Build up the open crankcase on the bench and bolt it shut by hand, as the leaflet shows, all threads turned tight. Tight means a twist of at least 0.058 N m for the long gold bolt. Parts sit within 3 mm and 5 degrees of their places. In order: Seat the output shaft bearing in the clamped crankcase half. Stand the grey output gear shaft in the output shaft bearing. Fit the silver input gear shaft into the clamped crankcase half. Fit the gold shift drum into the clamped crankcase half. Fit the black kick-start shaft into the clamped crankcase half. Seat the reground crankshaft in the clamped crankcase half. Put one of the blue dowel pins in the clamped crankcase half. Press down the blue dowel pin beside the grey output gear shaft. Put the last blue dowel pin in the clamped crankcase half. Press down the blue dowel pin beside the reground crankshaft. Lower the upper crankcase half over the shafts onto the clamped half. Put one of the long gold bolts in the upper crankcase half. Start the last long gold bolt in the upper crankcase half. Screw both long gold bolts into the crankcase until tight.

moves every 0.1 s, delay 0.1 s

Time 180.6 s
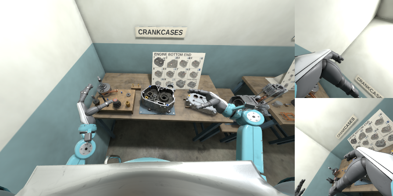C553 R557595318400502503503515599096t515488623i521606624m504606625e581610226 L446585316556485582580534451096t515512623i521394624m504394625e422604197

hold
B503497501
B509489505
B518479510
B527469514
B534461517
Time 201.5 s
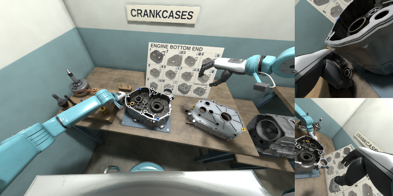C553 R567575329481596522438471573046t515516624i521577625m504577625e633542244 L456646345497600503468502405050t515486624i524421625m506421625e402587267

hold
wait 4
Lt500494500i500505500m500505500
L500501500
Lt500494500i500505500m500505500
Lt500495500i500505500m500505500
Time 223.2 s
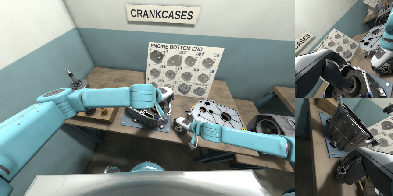C553 R546647298500600500450500587032t515522624i521569625m504570625e622573250 L521599313511598513437517424050t515486624i524421625m506421626e427569292

Rt500506499i500496499m500498499
Rt500500501i499500500m499500500
Rt500499500i500501500m500501500
R501502499t500498500i500502500m500502500
Rt500498500i500502500m501502500
Rt500497500i500503500m500503500
Rt500492500i500508500m500508500
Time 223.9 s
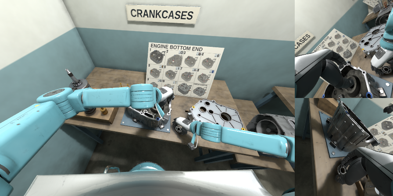C553 R546647298500600500450500586036t515521624i521571625m504572625e622573250 L521599313511598513437517424050t515486624i524421625m506421626e427569292

Rt500491500i500509500m500509500
Rt500492500i500509500m500508500
Rt501495500i500507500m500505500
hold
Rt500501500i500501500m500500501
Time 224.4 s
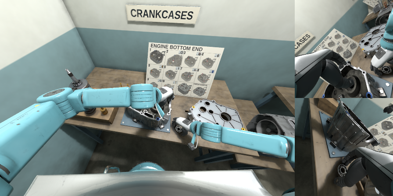C553 R546647298499600500450500586054t515512624i521581625m504581625e622573250 L521599313511598513437517424050t515486624i524421625m506421626e427569292

R500497500t500506500i500497500m500499500
R500488500t501512499i500493500m500497500
R501478500t501515498i500490499m500496499
R502470501t501512498i500491499m500495499
R506463504t499493501i500503501m500500501
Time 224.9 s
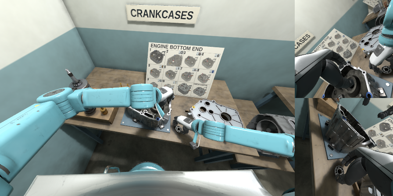C553 R547641298500600499450500586036t516524623i521573625m504578625e623571250 L521599313511598513437517424050t515486624i524421625m506421626e427569292

R512456507i500506501
R517452510m500502501
R520451513
R521452516501499501500 L503503498
R522453518503498502500 L509508494
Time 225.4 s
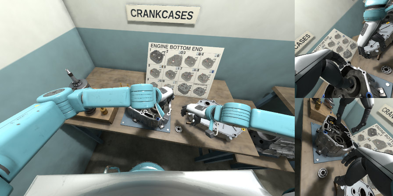C553 R554617303500600500450500586047t515516625i521578625m504578626e629556248 L521599313511598513437517424050t515486624i524421625m506421626e427569292

R520453521505496504500 L518515489
R517454524507494506500 L526522484
R513455528510493507500 L532528481499500500500
R510457530511493508500 L534532480498500500500e533516492
R508459531510493507500 L534535481498500500500
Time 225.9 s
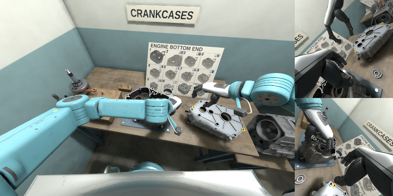C553 R563592316490599512442484580048t515515625i521578625m504578626e633543241 L533610306511599512437516424050t515486624i524421625m506421626e437575290

R508461530508494506500 L532537484497500500500
R507468524506496504500 L527539488
R506478516 L520541492e517521481
R504488508 L512536496499501499500e509522480
R501495504 L505525498
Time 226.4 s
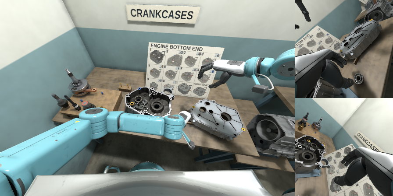C553 R566575329481596522438472573048t515515625i521578625m504578626e633542243 L547630299510599508437513424050t515486624i524421625m506421626e452584282

R500498502501500500500 L501514499
L500507500
hold
L500501500
hold
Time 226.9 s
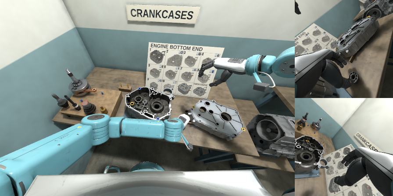C553 R567575329482596522438471573048t515515625i521578625m504578626e633542244 L548636299511599508437513424050t515486624i524421625m506421626e453589278

hold
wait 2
L500504501499500503500
L500509501497500505500
L501514501495500506500
L502518501495500507500
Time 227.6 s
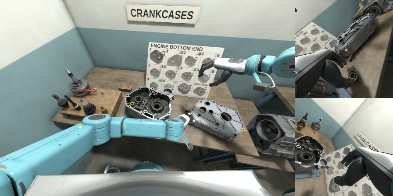C553 R567575329482596522438471573048t515515625i521578625m504578626e633542244 L547638299508600506436509424050t515486624i524421625m506421626e454588278

L501518501
L500515500
L500510500e501508491
L500505500e501508491
Le501504495
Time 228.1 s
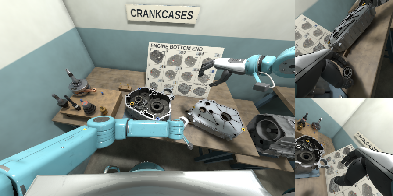C553 R567575329482596522438471573048t515515625i521578625m504578626e633542244 L547646299501600501436502423050t515486624i524421625m506421626e458590276

hold
hold
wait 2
Lt500494500i500505500m500506500
hold
Li500505500m500506500
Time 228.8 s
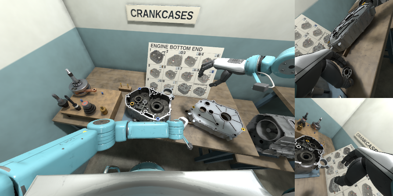C553 R567575329482596522438471573048t515515625i521578625m504578626e633542244 L548646299501600502436502423048t515485624i524422625m506422626e458591274

Lt500495500i500505500m500506500
Lt500496500i500505500m500506500
Lt500496500i500505500m500506500
Lt500499500i500501500m500502499
Lt500494499i500501500m500502499
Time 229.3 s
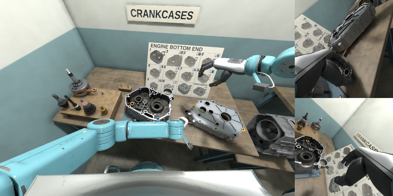C553 R567575329482596522438471573048t515515625i521578625m504578626e633542244 L548646299502600502436502423035t515480625i524430626m506431626e458591274

Lt501490498i500503499m500504498
Lt501489498
Lt501489498i499505499m500506498
hold
L500497500
L500493500
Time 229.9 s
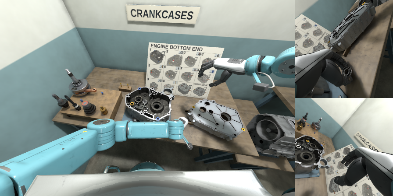C553 R567575329482596522438471573048t515515625i521578625m504578626e633542244 L548646299501600502436502423033t515478624i524430625m506430626e458591274

L500485500
L499476500
L497466501
L494456503e495486516
L490451505e492475525
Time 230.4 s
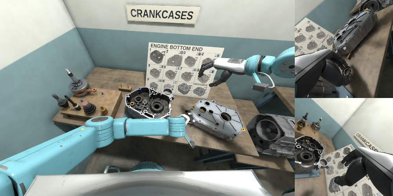C553 R567575329482596522438471573048t515515625i521578625m504578626e633542244 L547639299502600502436502423033t515478624i524430625m506431626e457589277

L484451508e487466530
L478453511499499501500e482467527
L472457514e477478518
L467463517500499500500e472485512
L463469522500498500500
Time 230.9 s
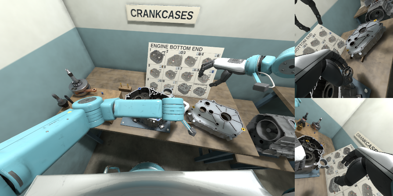C553 R567575329481596522438471573048t515515625i521578625m504578626e633542244 L537612304501600501436502423033t515478624i524430625m506431625e448575289

L460475526
L458481528500498501500
L457487529500498500500
L457493531500497500500
L458500532
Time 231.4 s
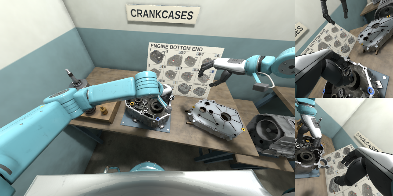C553 R567575329481596522438471573048t515515625i521578625m504578626e633542244 L516600317501600501439502421033t515478624i524430625m506431625e429570292

L458506533500498501500
L459512532e468497492
L461518531500499500500e472499490
L466522528e478502490
L472524522
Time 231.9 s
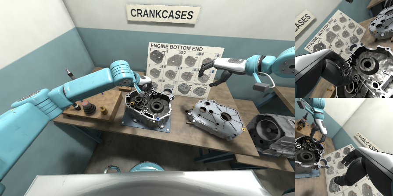C553 R567575329482596522438471573048t515515625i521578625m504578626e633542244 L495603334501600501441502419033t515478624i523430625m506431625e412568288

L481525514
L489525508
L496522503
L499517501
L500511500
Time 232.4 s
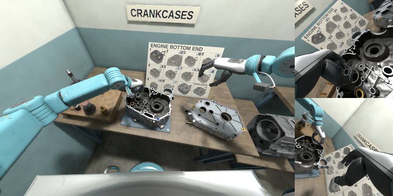C553 R567575329482596522438471573048t515515625i521578625m504578626e633542244 L485616341501600501441502419033t515478624i523430625m506431625e408571284

L501506500
hold
Lt499490498i500505499
hold
hold
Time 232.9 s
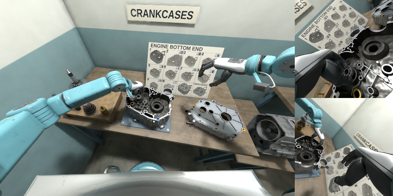C553 R567575329482596522438471573048t515515625i521578625m504578626e633542244 L486619341501600502441502419033t515478624i524430625m506431625e408573284

hold
hold
L498502500499500496500
L497504499497500492500
L497506499497500492500t501490498
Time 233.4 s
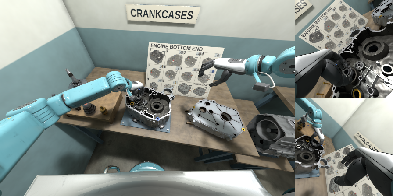C553 R567575329482596522438471573048t515515625i521578625m504578626e633542244 L485619341503600501441503419033t514478624i524430625m506430626e407573283

L499505501497500495500
L500504501
L500503500
L499502500
L498501501
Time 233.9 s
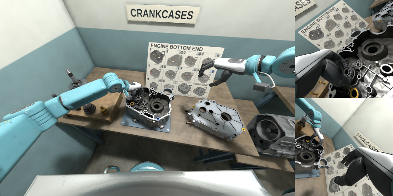C553 R567575329482596522438471573048t515515625i521578625m504578626e633542244 L485622341511599497442504419033t515478624i524430625m506430626e406575281

L498500501
hold
L500500500502500502500
L501501500504500505500
L501502499505500507500
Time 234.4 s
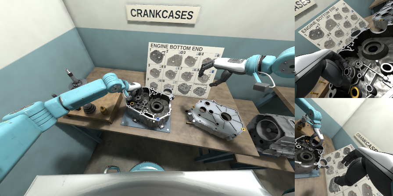C553 R567575329482596522438471573048t515515625i521578625m504578626e633542244 L485622341510599498442504419033t515478624i524430625m506431626e406575281

L501502499504500506500
L501501499503500504500
hold
L500501500500500500500
hold
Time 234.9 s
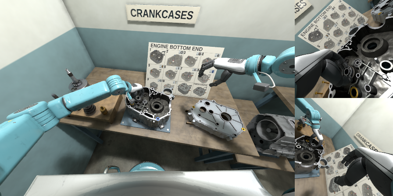C553 R567575329482596522438471573048t515515625i521578625m504578626e633542244 L485623341502600504441504419033t515478624i524430625m506431625e407575282

L500500500
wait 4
Lt501495499i499503499m500503499
L501500501t501500500i500501500m500501500
Lt500501500i500499500m500499500
Lt499501500i500498500m500498500
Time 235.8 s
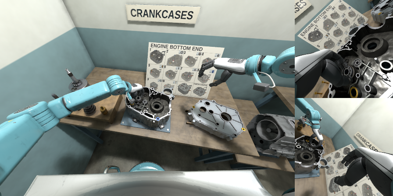C553 R567575329482596522438471573048t515515625i521578625m504578626e633542244 L485623341502600504441504419034t516479624i524430625m506431625e407575282

Lt499501500i500497500m500497500
Lt500502500i500497500m500497500
Lt500505500i500495500m500494500
Lt500504500
Lt500502500
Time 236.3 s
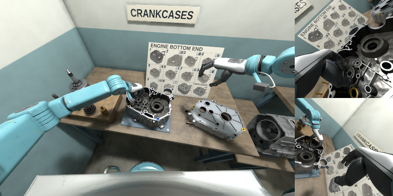C553 R567575329482596522438471573048t515515625i521578625m504578626e633542244 L485623341502600504441504419041t515482625i524426625m506426626e408575282

hold
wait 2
L500499500
L500496500
L500493500
L499493500
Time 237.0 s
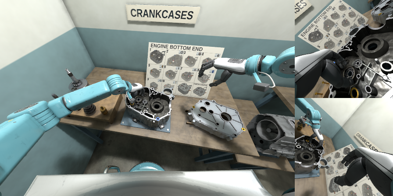C553 R567575329482596522438471573048t515515625i521578625m504578626e633542244 L485622341502600504441504419046t515484625i524423625m506423626e408575282

L500495500
L500497500
hold
hold
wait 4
L500491500t500502500i500498500m500498500
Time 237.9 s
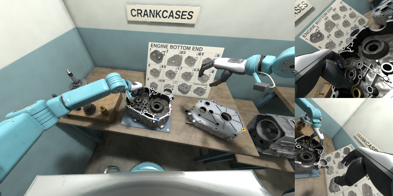C553 R567575329482596522438471573048t515515625i521578625m504578626e633542244 L485620341502600504441504419046t515484625i524423625m506423626e407574282

L500481500
L498475499501500499500e494487504
L495474498503500499500
L487475496508499498500
L480476493513499496500
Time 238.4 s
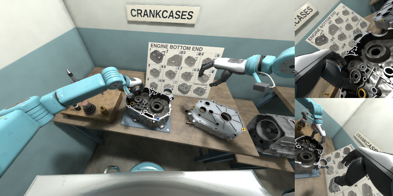C553 R567575329482596522438471573048t515515625i521578625m504578626e633542244 L485612341503600505441506419050t515486625i524421625m507421626e405570283

L471478490516499496500
L465478488516499496500
L460479487516499498500
L455480485514498500500
L452483485510498502500
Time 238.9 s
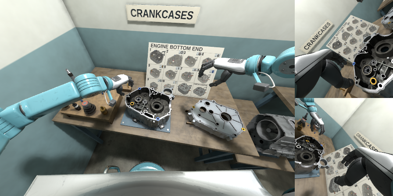C553 R567575329481596522438471573048t515515625i521578625m504578626e633542244 L469598337509594533444532423050t515486625i524421625m507421626e386568269

L450487485506498504500
L450492485503497505500
L450496485501497505500
L449500485500497505500
L449504485498497505500
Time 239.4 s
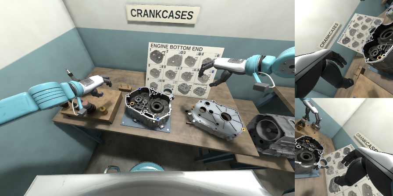C553 R567575329481596522438471573048t515515625i521578625m504578626e633542244 L442592329501590543445537425050t515486625i524421625m507421626e369555247

L453510487492497504500
L458514490486498502500
L468515493484499501500
L477515495485499499500
L487512497488499498500
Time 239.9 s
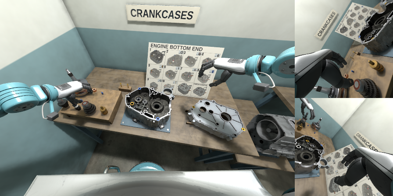C553 R567575329482596522438471573048t515515625i521578625m504578626e633542244 L419597323494596528446521418050t515486625i524421625m507421626e364542234

L494509499492500498500
L498505500
L499503500
L500501500499500500500
hold
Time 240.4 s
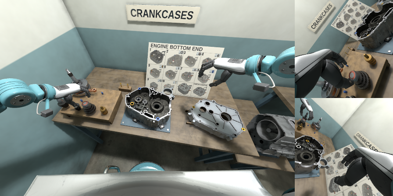C553 R567575329482596522438471573048t515515625i521578625m504578626e633542244 L415602321497599516447512416050t515486625i524421625m507421626e364543235

hold
hold
hold
L499502500498500500500
L499505501496500499500
L499508502493500498500
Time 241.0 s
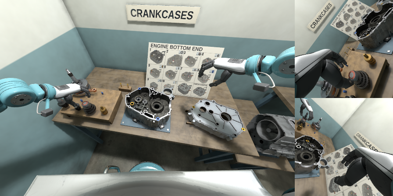C553 R567575329482596522438471573048t515515625i521578625m504578626e633542244 L415602321497599514447510416050t515486625i524421625m507421626e364544235

L498511502491500498500
L499514501491500498500
L499517501494500499500
L500515501497500499500
L500512500
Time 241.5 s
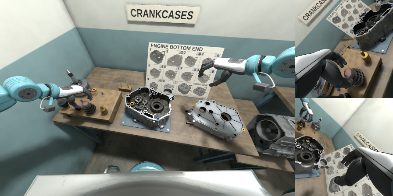C553 R567575329482596522438471573048t515515625i521578625m504578626e633542244 L415608322500600501447501415050t515486625i524421625m507421626e366548240

L500507500
L500504500
hold
hold
hold
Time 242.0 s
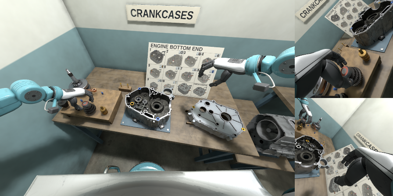C553 R567575329482596522438471573048t515515625i521578625m504578626e633542244 L415612322500600500447500415050t515486625i524421625m507421626e366549241

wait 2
Lt500494500i500505500m500505500
hold
Li500505500m500505500
Lt500495500i500505500m500506500
Lt500496500i500505500m500506500
Lt500499500i500505500m500506500
